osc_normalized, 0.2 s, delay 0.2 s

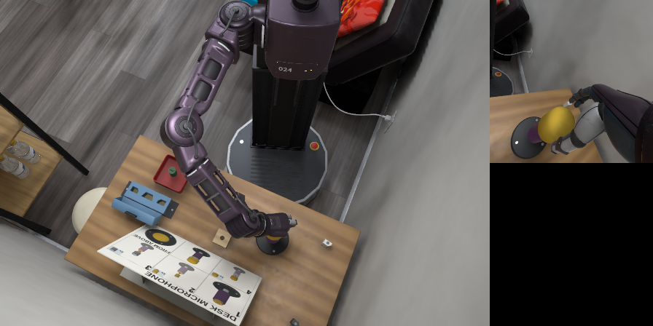R 509 -29 984, 0 0 -100, -25 97 -1, 70, tips 13 -2 105, 20 81 105, 5 80 105, -8 33 55, -18 33 50. Base. Camera 751 -81 2092, -36 -4 -93, -7 100 -2

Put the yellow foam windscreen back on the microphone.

[-0.059, -0.209, 0.079, 0.004, 0.009, -0.106, -0.74, 0.000, 0.000, 0.000, 0.000, 0.000, 0.000, 0.000, 0.000, 0.000, 0.000, 0.000, 0.000, 0.000, 0.000, 0.000, 0.000, 0.000, 0.000]
